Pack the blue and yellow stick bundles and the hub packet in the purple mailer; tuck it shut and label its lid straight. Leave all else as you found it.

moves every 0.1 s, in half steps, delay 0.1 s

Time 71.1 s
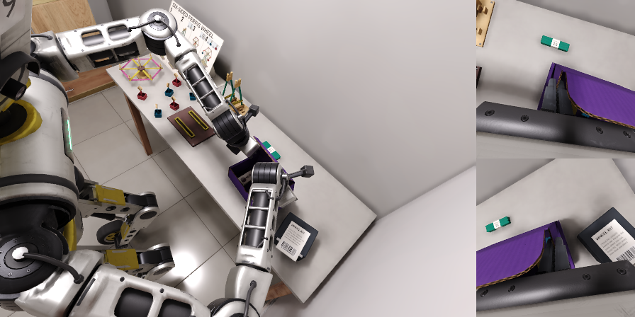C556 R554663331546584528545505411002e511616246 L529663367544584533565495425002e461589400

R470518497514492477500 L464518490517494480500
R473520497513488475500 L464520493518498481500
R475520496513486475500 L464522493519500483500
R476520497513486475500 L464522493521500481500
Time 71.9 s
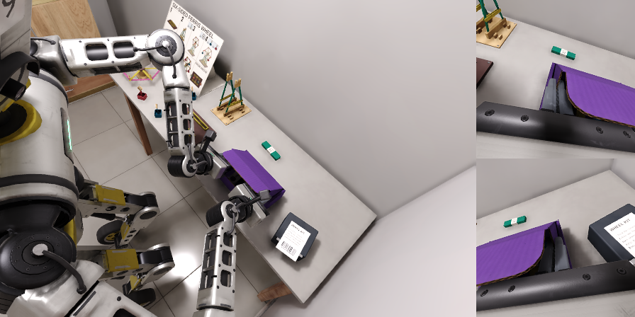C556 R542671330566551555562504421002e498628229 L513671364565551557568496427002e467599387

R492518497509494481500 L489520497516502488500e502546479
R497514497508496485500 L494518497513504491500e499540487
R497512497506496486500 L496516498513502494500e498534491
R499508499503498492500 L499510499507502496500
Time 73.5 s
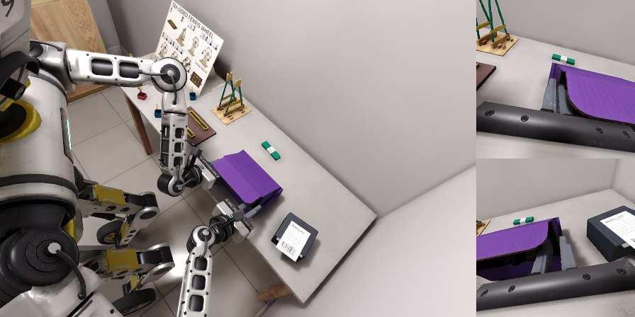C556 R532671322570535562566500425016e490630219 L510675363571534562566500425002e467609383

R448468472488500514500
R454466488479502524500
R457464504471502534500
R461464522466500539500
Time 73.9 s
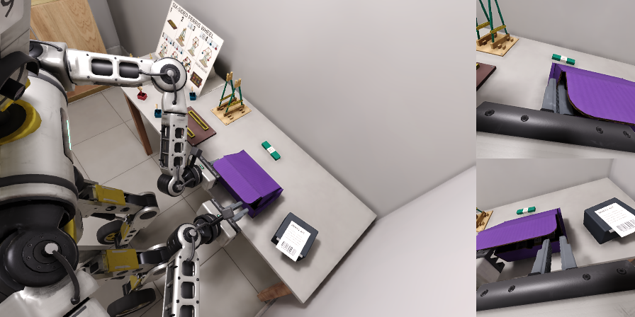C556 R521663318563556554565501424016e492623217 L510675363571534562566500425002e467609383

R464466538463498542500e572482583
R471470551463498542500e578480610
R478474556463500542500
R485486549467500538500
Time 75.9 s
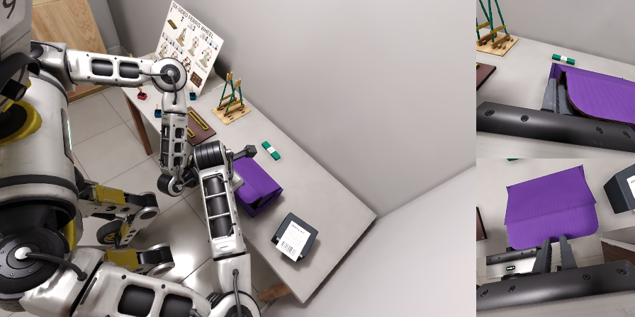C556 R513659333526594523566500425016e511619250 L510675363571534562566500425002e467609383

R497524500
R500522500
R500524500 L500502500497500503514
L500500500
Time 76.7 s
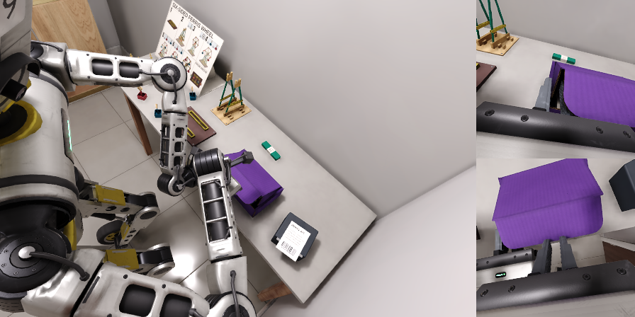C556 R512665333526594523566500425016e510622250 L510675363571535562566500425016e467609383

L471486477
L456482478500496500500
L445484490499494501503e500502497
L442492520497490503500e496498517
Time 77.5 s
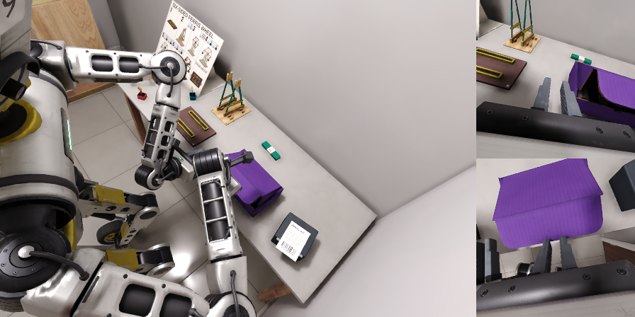C556 R512665333526594523566500425015e510621250 L491672368562539567574499432019e466606388

Le500498500
hold
hold
R500500500496500504500 L519486512487502506511
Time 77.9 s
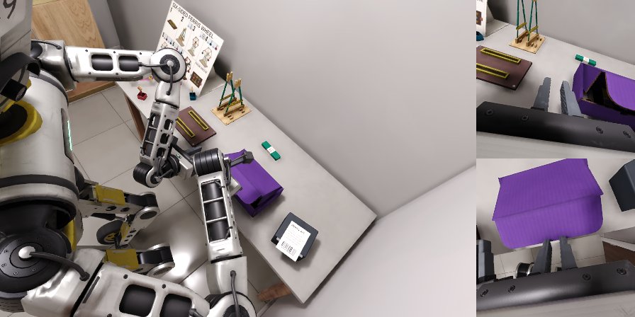C556 R512665333526594523566500425015e510622250 L490672369562540568575499433019e466606388

R500500500491500508500 L536468524471504513527
R501500501491500511500 L549454534459506518500
R501500501491500511500 L561448534454508520516e436412605
L571452525452518522500e426428594
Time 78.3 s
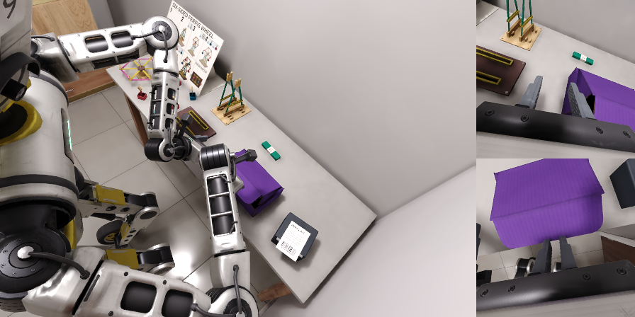C556 R513665333520596517566500425016e511621252 L499664375558560554573491432059e460595402

L579464509454528520512e430456577
L586482487458540516500e452486549
L588500469465548512511e481504520
L586514457471554510500e503516500
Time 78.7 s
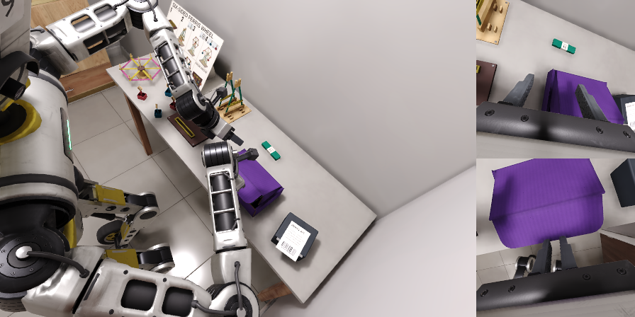C556 R513665333518597516566500425016e511620253 L519658374556582512554475420085e446584419

L582522450476556509511
L575522451478552506500
L566520456481546503500
L560524459481544503509
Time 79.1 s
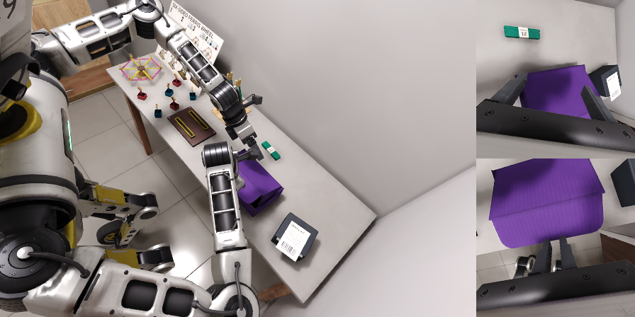C556 R513665333518597516566500425016e511621253 L536662365550584478523462410096e451592415

L559530458483546505500e535596455
L549540461484540503500
L521556473491524502500
L498556483497510500500
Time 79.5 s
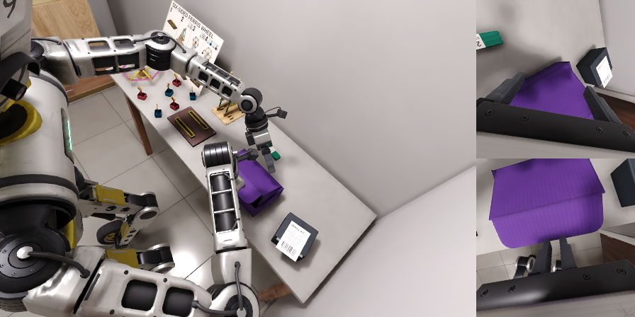C556 R513665333518597516566500425015e511620253 L546668358539581457501452412105e457607407

L487538485
L484520485
L488508490
hold
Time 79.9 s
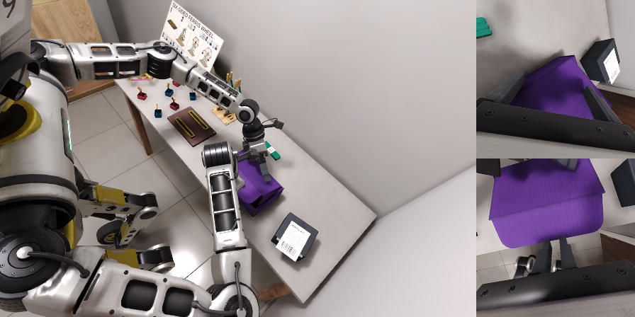C556 R513665333518597516566500425015e511621253 L543676354539581456499452412105e457613405

hold
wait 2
R500502500507502493506
R501504501513502485514
R503506503518502478500
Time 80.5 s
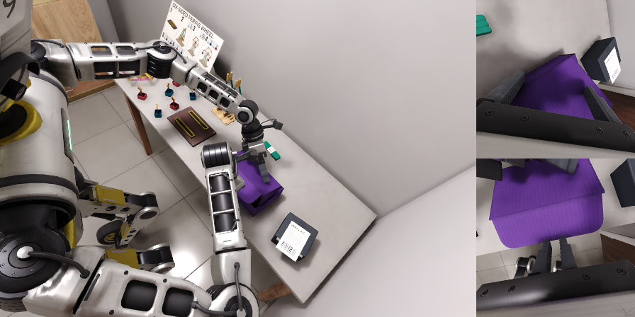C556 R513665333522596519565500424029e510621251 L543676354539581456499452412105e457613405

R503504506522500474508
R501504507525500471500
R501506507524500470508
R503506506524500473500e483518475
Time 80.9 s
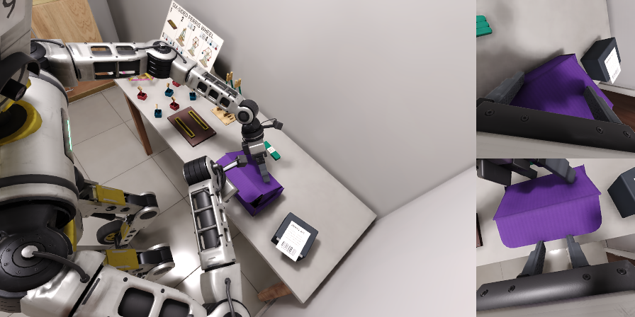C556 R513666334538586533565500424038e508624246 L543676355539581456499452412105e457613405

R505506506524500473508
R505506506525500471500
R504506507524500473500
R505512509517500480500
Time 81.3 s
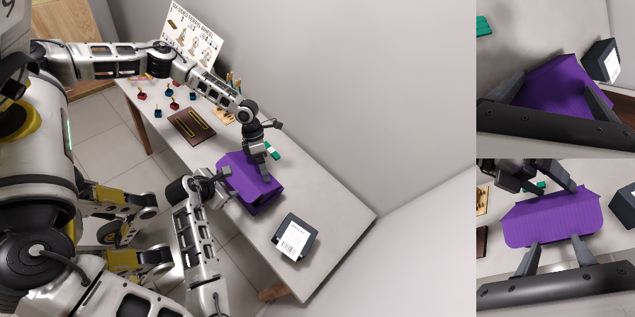C556 R513667335557566549565500424054e502631239 L543675355539581456499452412106e457612405

R508522509511498485500
R512526510508498490500
R515524513507500493500e497510506
R518522516507500493500
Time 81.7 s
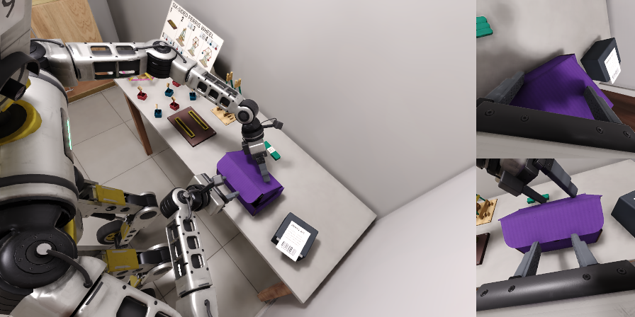C556 R515672337563556554565500424054e500635239 L543675355539581456499453412106e457612405

R522522518508500490500
R523516520509500489500
R522512518508500490500
R522508518508500490500
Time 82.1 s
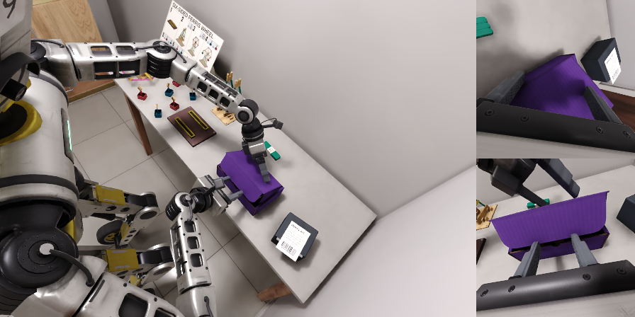C556 R518676340567548557565500424054e498638240 L543675355539581456499453412106e457612405

R519506515507498493500
R514504509
R508502503501500499500
R504500502
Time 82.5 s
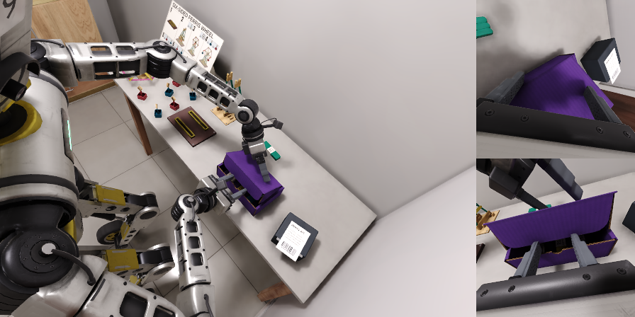C556 R521677343568542559565500424053e497640241 L543675355539581456499452412106e457612405

hold
L499504496
L499512496
L497520497
L496526498
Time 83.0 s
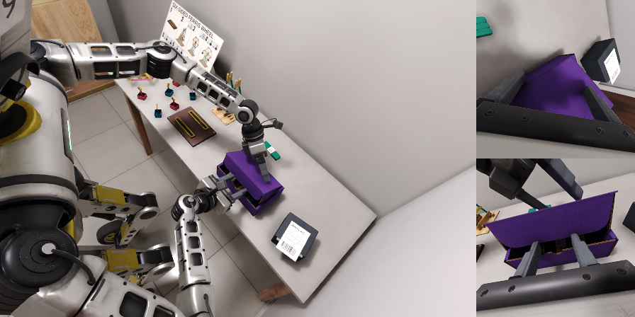C556 R521677343569542559565501424053e497640241 L543676355539581456499452412105e457613405

R503498500 L496528498
R503498500 L497528497
R503498500 L496528498
R499498496 L494526497
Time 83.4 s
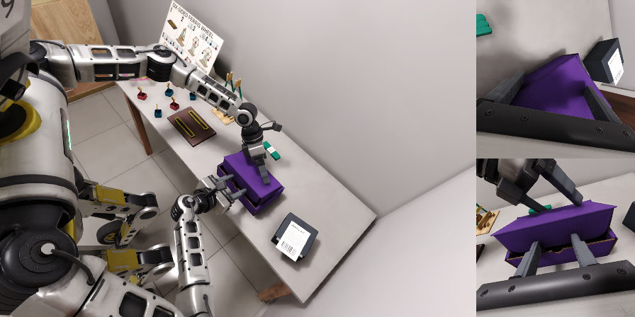C556 R521677343569542559565501424053e497640241 L543679355540580455499452412106e457616404

R493496490
R487496485
R477496480
R473496476 L496516498
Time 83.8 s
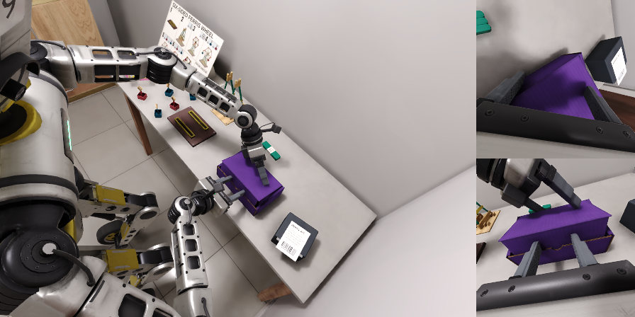C556 R518676340569542559565500424053e496640238 L543681355539580455499452412106e457616404

R477494478e497494484 L496520498
R485496487 L497524500
L497524500
L499526501
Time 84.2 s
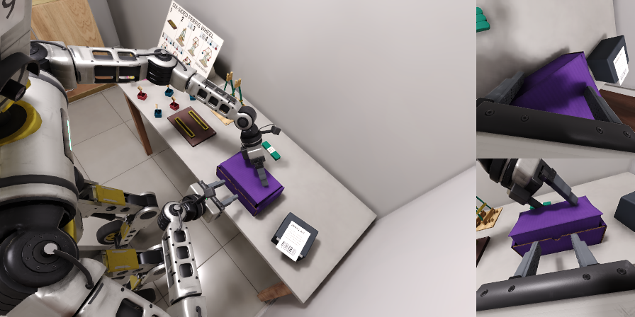C556 R514675336569542559565500424053e495639235 L543682354539580455498452413106e457617403

L499528501
L499522501
L499512501501500501500
hold
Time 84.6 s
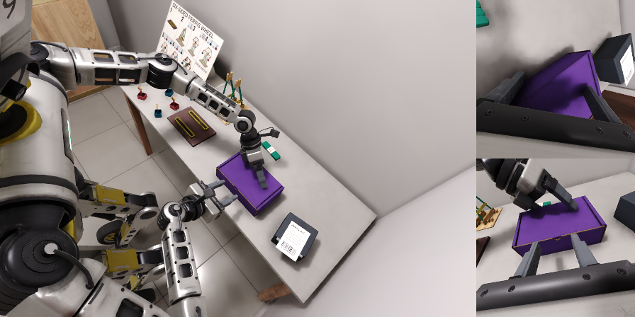C556 R514675336569542559565500424053e495639235 L543686354539580455499452413106e457620402

L499508501
hold
hold
R512494481488494487495 L501492504
R526488460476486473489 L504472507506502503500
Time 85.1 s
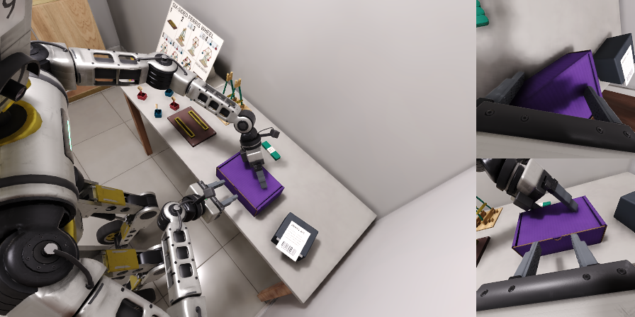C556 R514675336569542559566499425053e495639235 L543686354539580455499451413106e457620402

R535482449471482465500 L507444507514508504500e516448499
R537480445468480462494 L503428506522516507483
R540482442467480460500 L494434503531528507500
R538484441465480459496 L486448499534538507463
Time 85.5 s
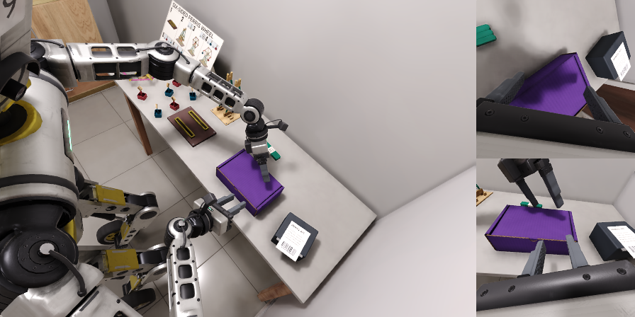C556 R522671324571536560570464439036e495630226 L543674356532587462492463408092e460611401

R540488440465480459500 L485460498534542507500
R540492440468482459500e482454457 L483468496532544506481
R541498438468484459500 L482472495531546507500
R544502436467486457500 L482472495529546508481
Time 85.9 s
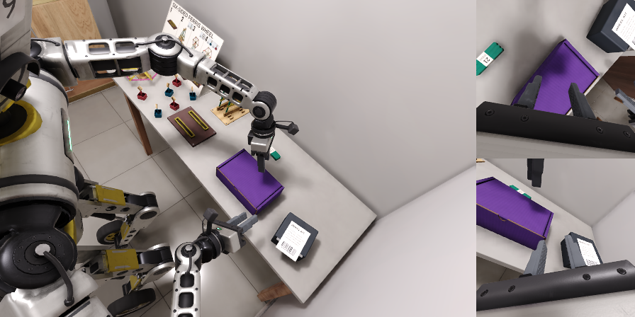C556 R532669309573528562558426466033e490618213 L539664355516597480459488410049e465600393

R546508434468488456500 L482470495528548510500
R544512433468488456497 L482470495525546513487
R543514431468488456500 L483474496522540512500
R543514434469488457500 L487480498518534511500e509482462
